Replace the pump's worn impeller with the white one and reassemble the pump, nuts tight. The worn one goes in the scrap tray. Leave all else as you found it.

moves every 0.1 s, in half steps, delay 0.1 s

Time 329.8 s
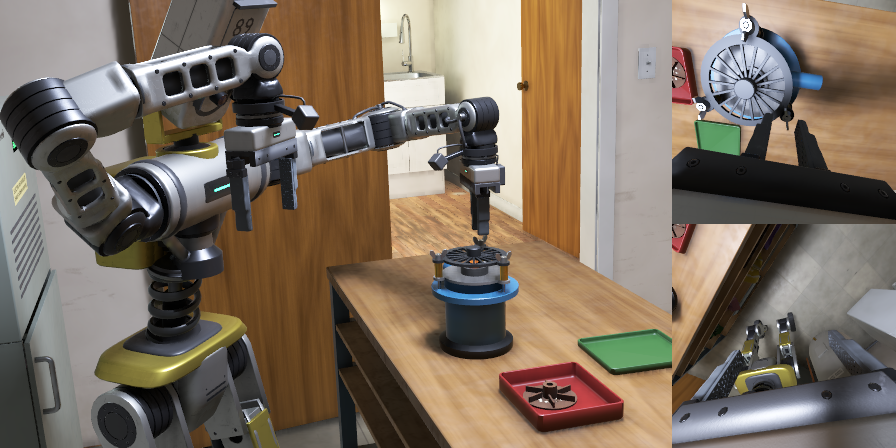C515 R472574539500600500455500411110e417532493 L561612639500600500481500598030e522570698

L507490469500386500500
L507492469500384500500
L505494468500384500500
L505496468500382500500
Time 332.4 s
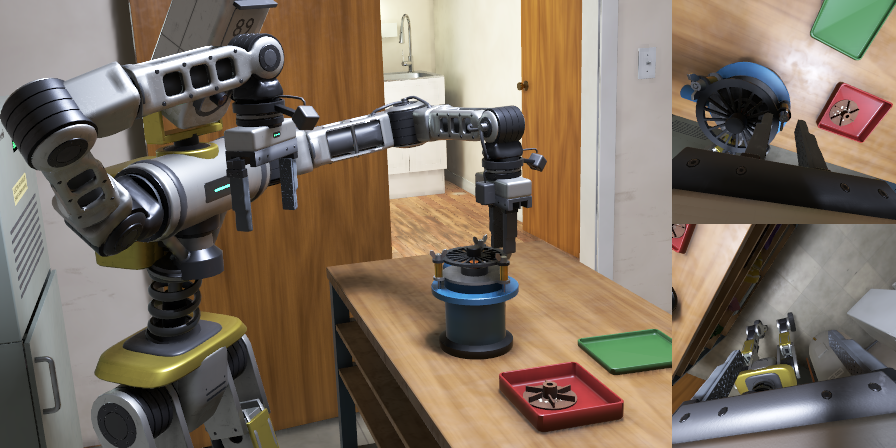C515 R472574538500600500455500411110e417532493 L566614612500600500533500406030e533565675

L500514500500500500470
L500506500
hold
hold
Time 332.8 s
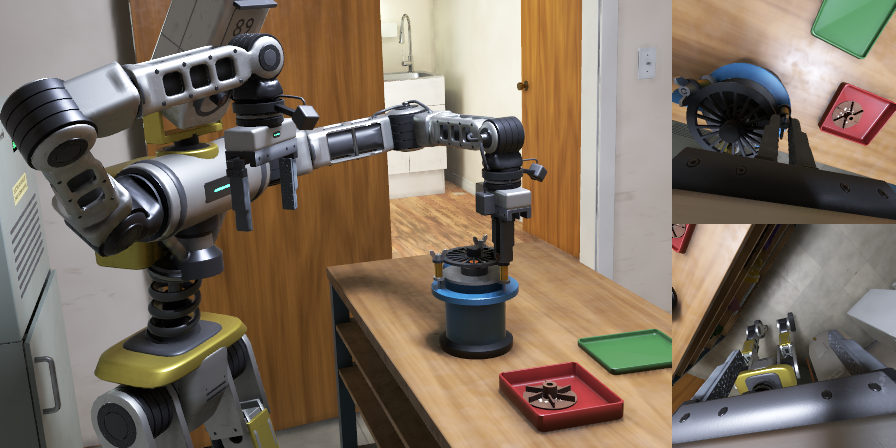C515 R472574539500600500455500411110e417532493 L567618612500600500533500406013e533567675

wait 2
L500502500500530500500
L500502500500562500500
L500502500500584500500
L500502500500594500500
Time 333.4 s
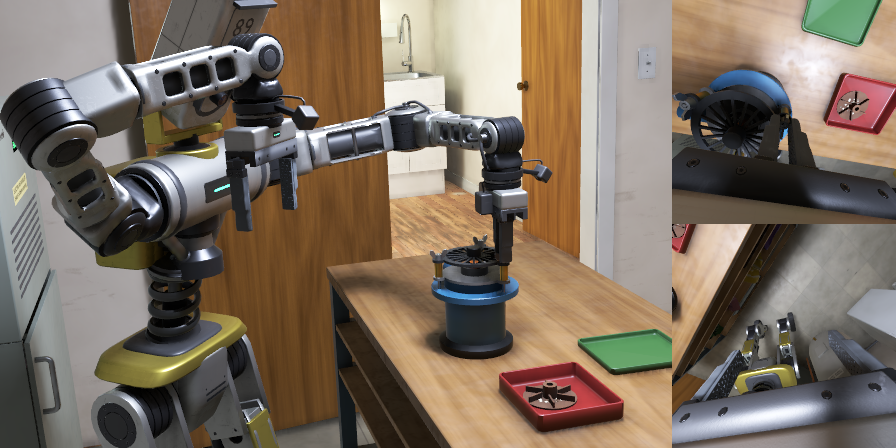C515 R472574539500600500455500411110e417532493 L567618612500600500511500401013e533567675

L500502500500598500500
L500502500500600500500
L500504500500600500500
L500504500500600500500e500498500
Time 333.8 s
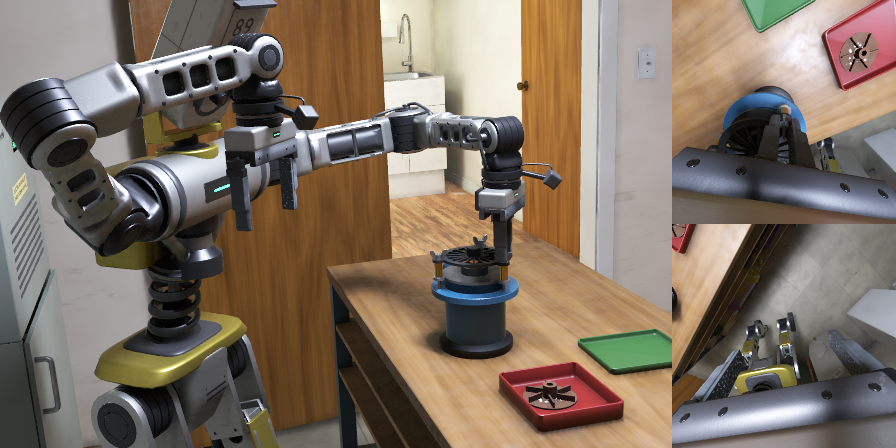C515 R472574539500600500455500411110e417532493 L567618612500600500443500418012e533568675

L500504500500600500500
L500504500500598500500
L500504500500598500500
L500504500500600500500
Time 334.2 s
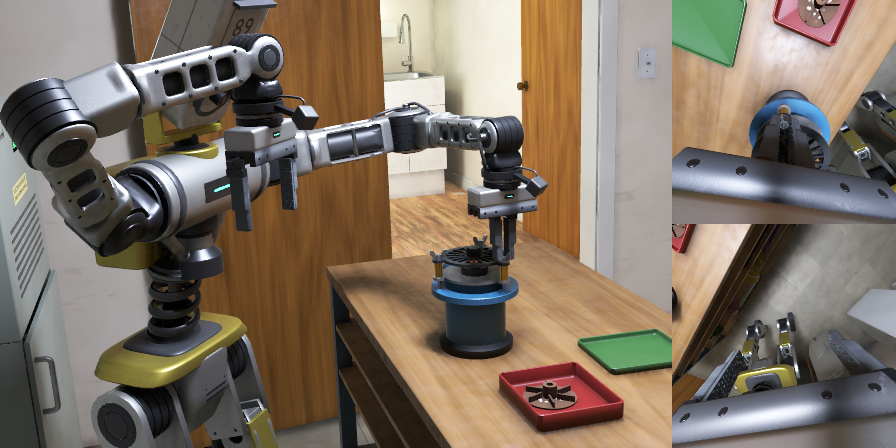C515 R472574539500600500455500411110e417532493 L567618612500600500403500477012e533568676

L500504500500600500500
L500504500502600500500
L500504500502600500500
L500506500500594500500e500496500
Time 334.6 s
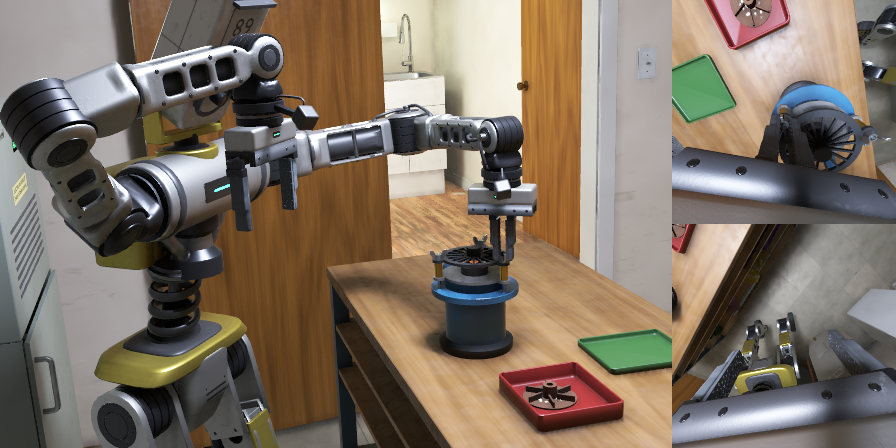C515 R472574539500600500455500411110e417532493 L567618612500600500412500547012e533569676

L500506500500562500500
hold
hold
hold
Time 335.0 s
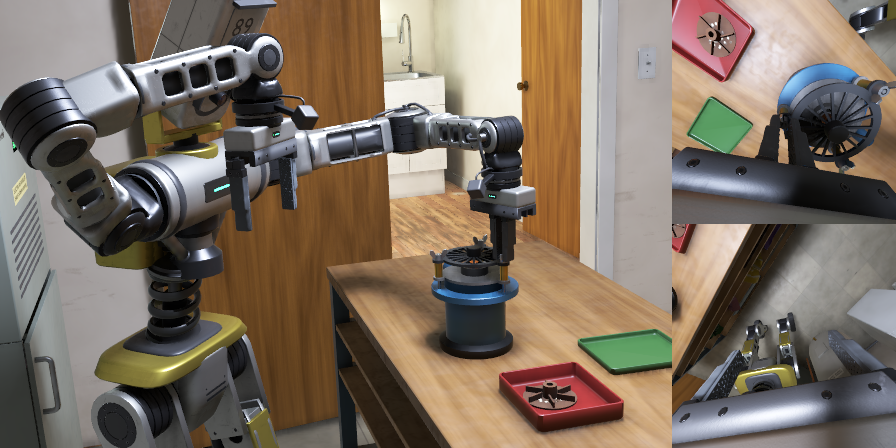C515 R472574539500600500455500411110e417532493 L567618612501600500441501581012e533568676

L500506500502534502500
L500506500502562500500
L500506500500560500500
L500506500500546500500
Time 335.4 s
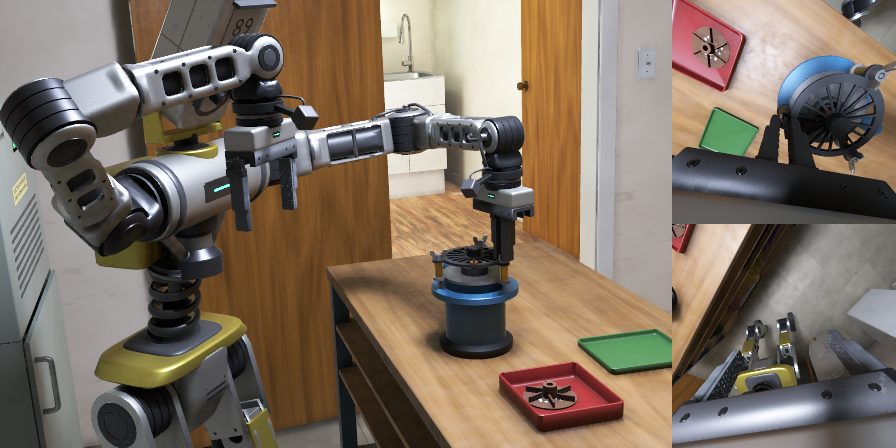C515 R472574539500600500455500411110e417532493 L567618612500600500459500591012e533568675

L500506500500528500500
hold
hold
L500506500500504500518
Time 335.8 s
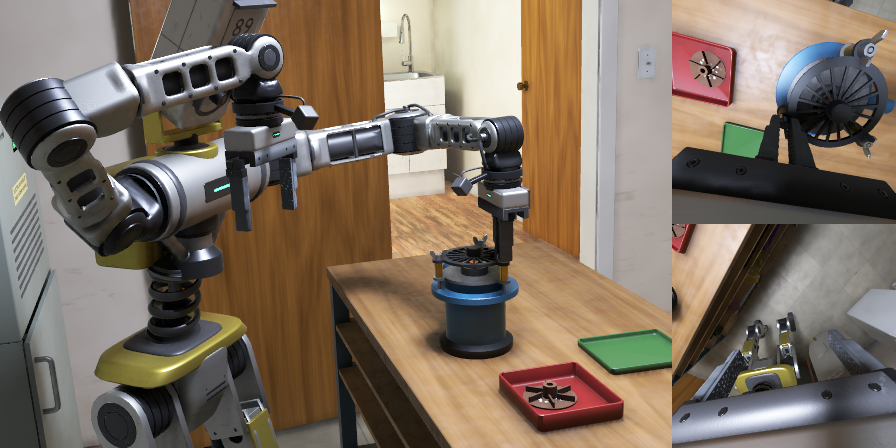C515 R472574539500600500455500411110e417532493 L567618612500600500478500598012e533569676

hold
hold
L500498500
hold
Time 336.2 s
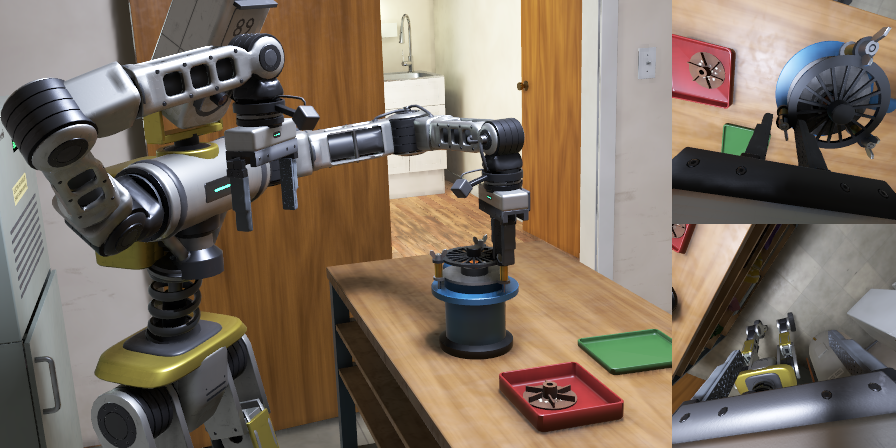C515 R472575538500600500455500411110e417532493 L567618612500600500480500598030e533569676

hold
hold
L500494500
L500488500
L500476500
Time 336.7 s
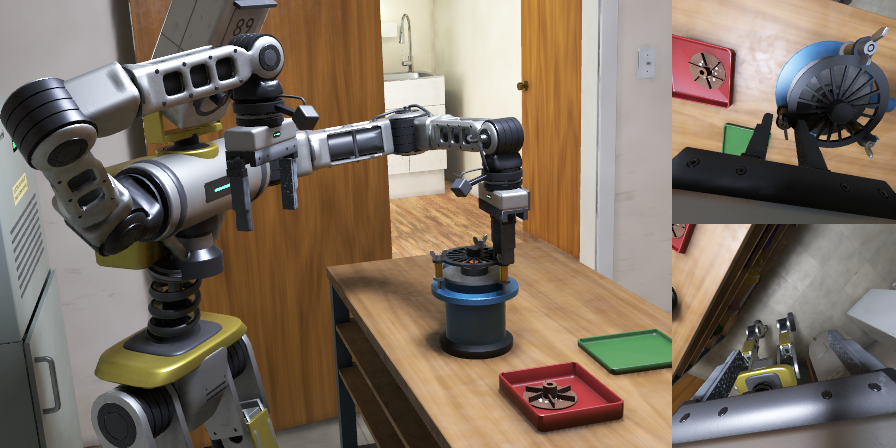C515 R472574539500600500455500411110e417532493 L567618612500600500480500598030e533569676

L498468500500492500500
L488472502500456500500
L477482507500416500500
L470488512500394502500
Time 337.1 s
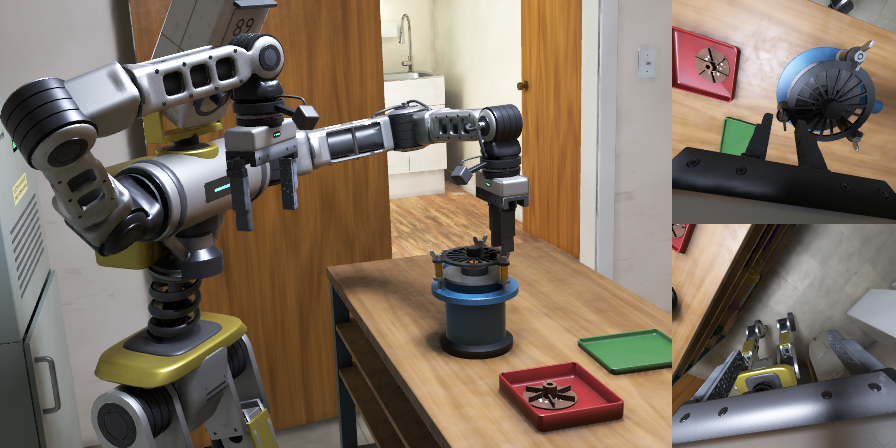C515 R472574538500600500455500411110e417532493 L566612612500600500467500594030e533567676

L466490513500388502500e491490523
L464492513500386500500e491490523
L464494513500384500500e491494523
L466496513500382500500e491494521
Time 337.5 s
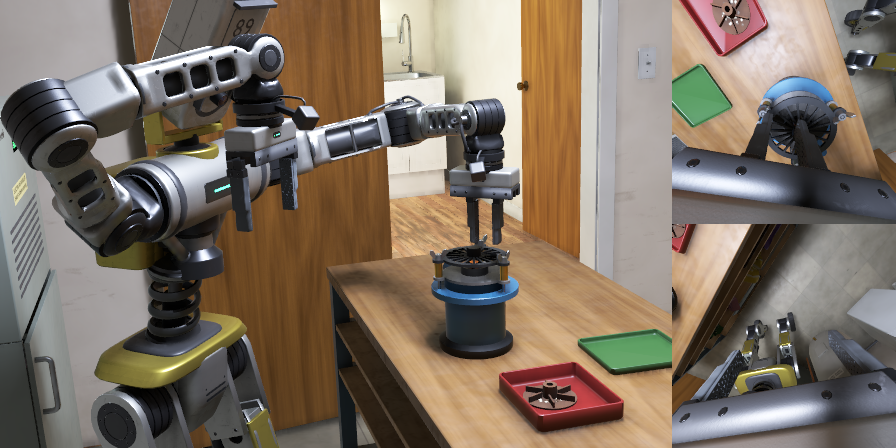C515 R472574538500600500455500411110e417532493 L558610615500600500409500541030e531565681

L466498511500384500500e491494519
L464500511500384502500e491496517
L464500513500384502500e491500519
L464500513500384500500e489496523
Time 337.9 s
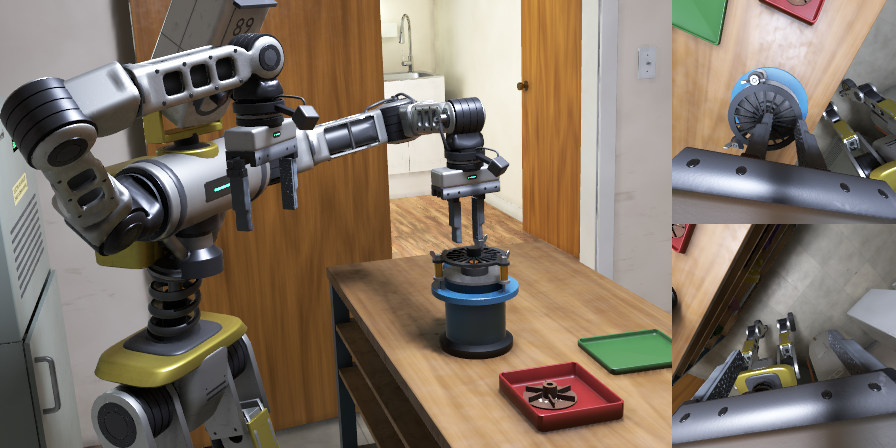C515 R472575539500600500455500411110e417532493 L551609617500600500410500456030e529564685

L464504513500384500500
L466504511500386500500
L468504509500392500500
L476504509500416500500
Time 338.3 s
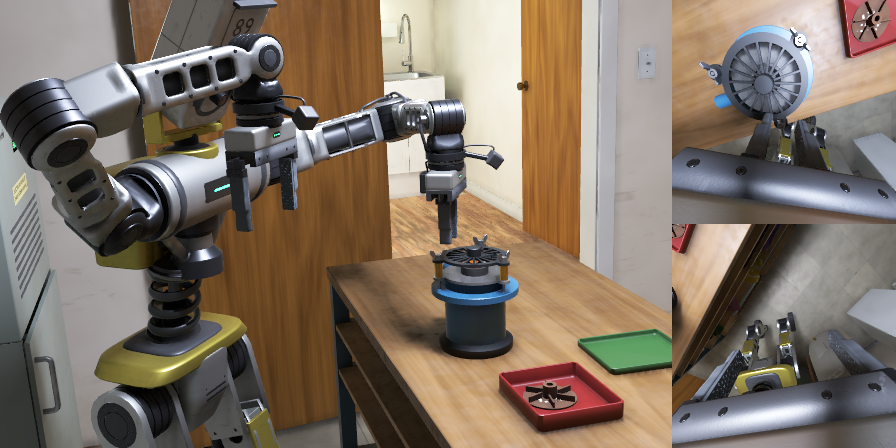C515 R472575538500600500455500411110e417532493 L543610620500600500474500403030e526564690

L485504506500444502500
L491502503500472502500
hold
hold
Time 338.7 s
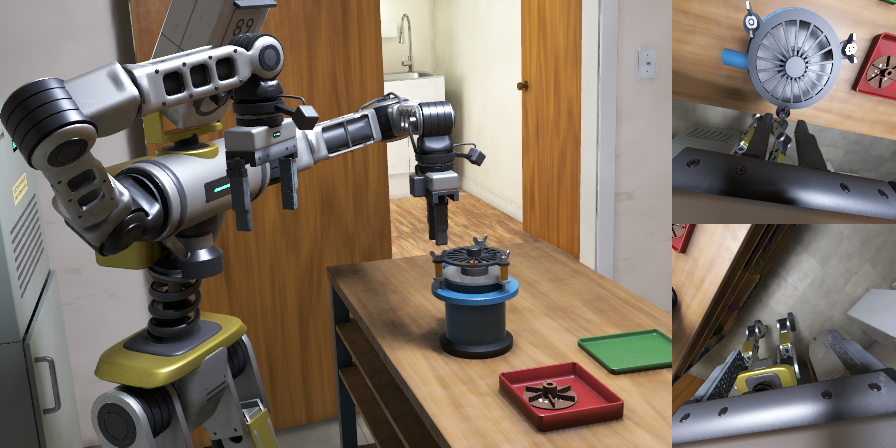C515 R472574539500600500455500411110e417532493 L539610621500600500519500402030e525564692

hold
L502510500500506500500
L502520500500510500500
L500530502
